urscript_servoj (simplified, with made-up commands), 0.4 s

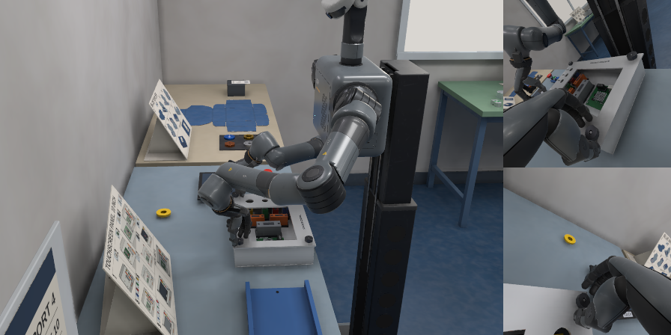R joints -16 23 -43 125 -30 -87 72, 384 -159 95, 0 -1 -100, 87 -50 1, 36, tips 17 20 124, 26 73 125, 6 72 124, -13 40 67. L joints 35 65 -59 117 100 -66 -75, 386 150 96, -1 1 -100, 52 86 0, 36, tips 17 -20 124, 26 -73 124, 6 -73 125, -13 -40 66. Torso joints 762. Base. Camera 451 1497 928, -7 -91 -41, -100 7 1
right: servoj([-0.2807, 0.3979, -0.7555, 2.1830, -0.5269, -1.5136, 1.2616])
right: rq_move(160)
right: set_thumb([0.017, 0.020, 0.124])
right: set_index([0.026, 0.073, 0.125])
right: set_middle([0.006, 0.072, 0.124])
right: set_ring([-0.013, 0.040, 0.067])
left: servoj([0.6157, 1.1343, -1.0286, 2.0359, 1.7382, -1.1495, -1.3149])
left: rq_move(160)
left: set_thumb([0.017, -0.020, 0.124])
left: set_index([0.026, -0.073, 0.124])
left: set_middle([0.006, -0.073, 0.125])
left: set_ring([-0.013, -0.040, 0.066])
set_torso([0.762])
set_base([0.000, 0.000, 0.0000])

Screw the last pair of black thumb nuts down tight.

right: servoj([-0.2483, 0.8818, -0.6992, 2.3402, 0.0260, -0.9935, 0.7254])
right: rq_move(161)
right: set_ring([-0.013, 0.040, 0.066])
left: servoj([0.2921, 1.2938, -0.9442, 2.2807, 1.1389, -0.6714, -0.3281])
left: rq_move(159)
left: set_index([0.026, -0.072, 0.124])
left: set_middle([0.006, -0.072, 0.125])
set_torso([0.763])
set_base([0.000, 0.000, 0.0001])
